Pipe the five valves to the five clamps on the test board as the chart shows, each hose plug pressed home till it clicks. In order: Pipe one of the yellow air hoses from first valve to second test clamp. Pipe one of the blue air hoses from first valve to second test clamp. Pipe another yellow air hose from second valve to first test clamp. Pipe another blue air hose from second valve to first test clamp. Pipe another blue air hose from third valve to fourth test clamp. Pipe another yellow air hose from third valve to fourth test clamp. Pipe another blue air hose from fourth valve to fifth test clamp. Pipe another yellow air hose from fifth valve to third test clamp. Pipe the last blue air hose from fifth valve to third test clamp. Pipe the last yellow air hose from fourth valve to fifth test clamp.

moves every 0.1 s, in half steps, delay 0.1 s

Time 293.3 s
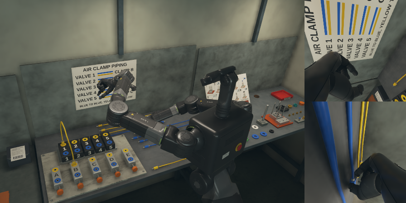C531 R531771640575556536457498590000t515536624i516558626m507543571r490540563l479539557e576708602 L433692591436571470542500409013t515473624i515434625m506457574r490460566l479461560e469665505

Rm500500497r500500497l500500498
hold
Rm500500497r500501497l500500498
hold
R505500497 L504498501
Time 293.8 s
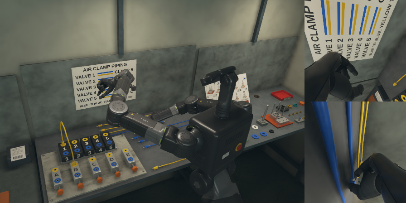C531 R531771640575556536457498590000t515535624i516558626m507544567r491540558l479540553e576708602 L433692591436571470542500409013t515473624i515434625m506457574r490460566l479461560e469665505

R511490499m500500497r499501499l500501499 L510502507
R520478505497500500500 L519508512
R536470516497500500500t503529487i506469485m500501498r499501499l500501499 L531514520499500501500
R554470524497502500500t502522491i504477490m500501498r500501498l500501499 L544522526497500503500
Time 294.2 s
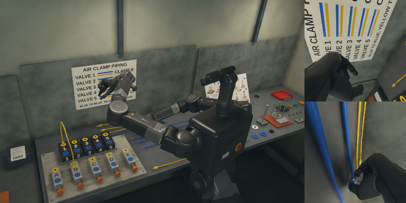C531 R533768640575556536457499590001t515535624i516558626m507544564r490541557l479541552e578707605 L435694593436571470542500409013t515473624i515434625m506457574r490460566l479461560e470666506

R573478533497502500500t501515495i503483494 L564536533497500506500
R583488539r500501499l500501499e572478554 L580546539497500506500e521512551
R581494538499500501500r500501500e571480547 L586554542496500507500e527514557
R574494534 L584556541496500507500
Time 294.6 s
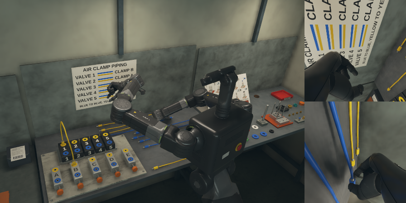C531 R548765647575557535457500591002t515534624i516558626m507545562r490542556l478542551e591702616 L448702600433568469542500409013t515473624i515434625m506457574r490460566l479461560e473668514

R568494532 L580566537497500506500
R564496528499500501500 L571574531497500506500
R561498528 L560586526496500507500
R561500528 L548592521496500507500e534544546
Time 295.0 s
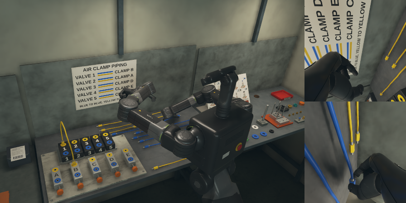C531 R562765653574558535457500590002t515534624i516558626m507545562r490543556l478542551e605699623 L464717607430564468542500409013t515473624i515434625m506457574r490460566l479461560e479674526

R560500526500502500500 L536598516497500506500
R555500525 L528600511497500506500
R554500524e546488512 L522608506496500507500
R551502521499500501500e544486510 L517602505499500507500
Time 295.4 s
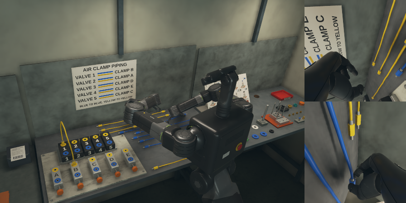C531 R574765659574558534458500591002t515534624i516558626m507545562r490543556l478542551e617698626 L471738611427559465542499409013t515473624i515434625m506457574r490460566l479461560e486685535

R542500519 L513584504499502504500
R530500511 L509558502499502504500
R516498503 L504532498
hold
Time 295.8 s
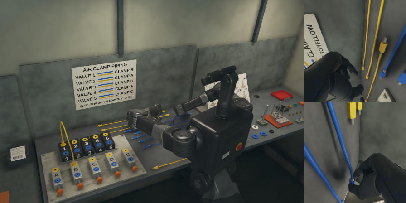C531 R582766663573559534458501591002t515534624i516558626m507545562r490543556l478542551e625696628 L474754612425556465542500409013t515473624i515434625m506457574r490460566l479461560e492696538

R500496497
hold
hold
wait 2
R497496497 L497496497
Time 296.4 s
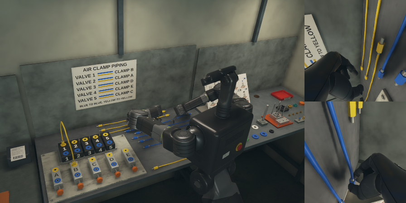C531 R582766663573559534458501591002t515534624i516558626m507545562r490543556l478542551e625696628 L474755612425556465542500409013t515473624i515434625m506457574r490460566l479461560e492697539

hold
hold
hold
hold
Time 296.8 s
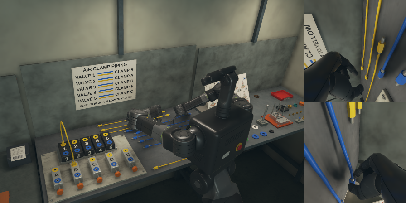C531 R582766663573559534458501591002t515534624i516558626m507545562r490543556l478542551e625696628 L473754612425556465542500409013t515473624i515434625m506457574r490460566l479461560e492697538

hold
hold
hold
L503522494501498501500
L505544494e517524508
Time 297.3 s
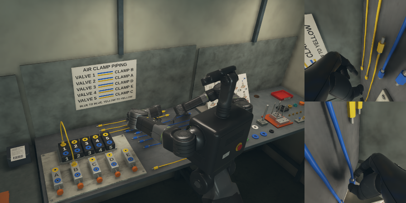C531 R582766663573559534458501591002t515534624i516558626m507545562r490543556l478542551e625696628 L473754612425556465542500409013t515473624i515434625m506457574r490460566l479461560e492697538

L507556495503498500500e522532512
L505552497503498500500
L504550496
L501538499
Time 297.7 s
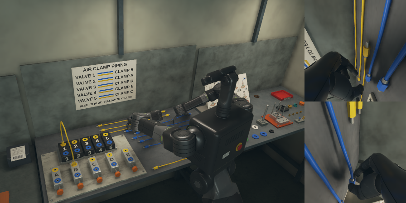C531 R582766663573559534458501591002t515534624i516558626m507545562r490543556l478542551e625696628 L475765612425556465544501410013t515473624i515434625m506457574r490460566l479461560e496703540

L500528497
L498520496
L500510497
Lt502497500i501504500
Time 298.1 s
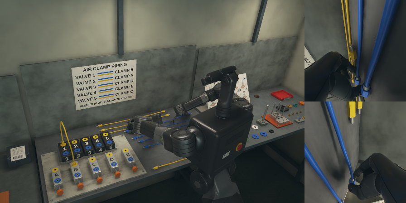C531 R582766663573559534458501591002t515534624i516558626m507545562r490543556l478542551e625696628 L475771612425556465544502410013t514473624i515434625m506457574r490460566l479461560e498707540

Lt502491499i501509498m500500498r500500497l500499498
Lt503486497i503515496m500500497l501500497
Lt502489498i502512497r500500497l501499497
Lt503487495i503518494m500500497r500500497l501499498
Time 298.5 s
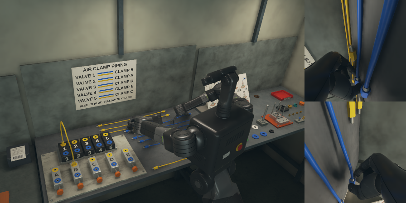C531 R582766663573559534458501591002t515534624i516558626m507545562r490543556l478542551e625696628 L475771612424555465544503410005t514467623i515437625m506457572r490460564l479461558e498707540

L501504493t504477490i505527488m500500497r500500497l500500498
Lt504474488i506530486m500500497r500500497l500500498
Li506530486m500500497r500500497l500500498
L503504494i506530486m500500497l500499498
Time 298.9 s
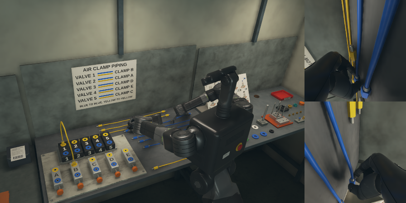C531 R582766663573559534458501591002t515534624i516558626m507545562r490543556l478542551e625696628 L474771612424555465543503410000t515463622i516439624m506457568r490460561l479460555e498707540

Rt501517494i502484494m500500501 Lt504475489m500500497r500499497l500499498
Lt504474488i506530485m500500497l500499498
hold
Lt504473488i506531485m500499498r500499499l500499498
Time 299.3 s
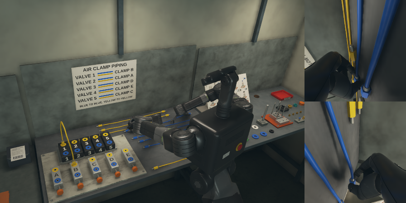C531 R582766663573559534458501591002t515534624i516558626m507545562r490543556l478542551e625696628 L475771612425556465544502410000t515463622i516440625m506457565r490459558l478459552e498707540

hold
hold
R499482499 L503490494497498497500m500499500r499499499
R497468500500500503500 L501474493497498495500
R493458507496500510500 L504460487502494489500t503475489i506529487m500499500r499499499
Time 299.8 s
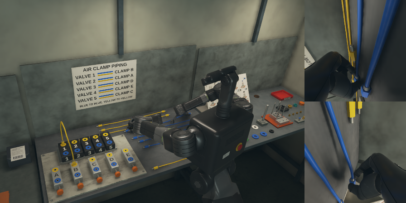C531 R582765663573559534458501591002t515534624i516558626m507545563r490543556l478542551e625695628 L475771612425556464544501410000t516463623i516440625m506456563r490458556l478458551e498707540

R489458515492502517500 L507456477508488483500t501482493i504521492m500499499r500499499
R483454522488502522500 L514452469513484477500t499488496i502514495
R479450527486502528500 L517446467517482472500t499486495i501516494e457468470
R476448527486502531500 L518448465518482471500t501482493i499519492e459470468
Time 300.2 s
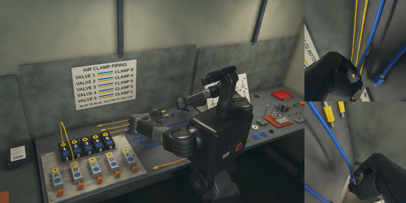C531 R579757666567568530458500591002t515534624i516558626m507545563r490543556l478542551e630691629 L477763608435566462550500413002t517465623i520441625m506454562r490457555l478458550e491702537

R475450525486502531500 L519448466520480472500t502478492i504522491m500500501
R470454521486502531500 L522452469520480472500t502476490i505525489
R469454520488502532500 L523454472521480473500t502473488i506528487
R467456516488502532500e507482501 L525456472521480473500t502470486i506531484
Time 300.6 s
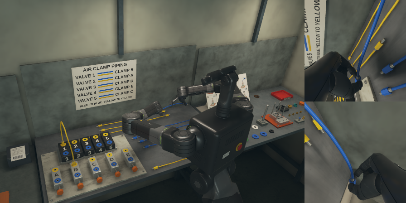C531 R573748672550584521460501592002t515534624i516558626m507545563r490543556l478542551e635686629 L482753602455582465561500421001t517464624i516441625m506455562r490457555l478458550e483697529

R465458515488502532500 L527458473523480475500
R464460511488502532500 L528460477524480476500i506530484
R462462506486502531500 L531464480524480476500
R462464504486502531500 L532464483524480476500t501473488i505527487e486500477
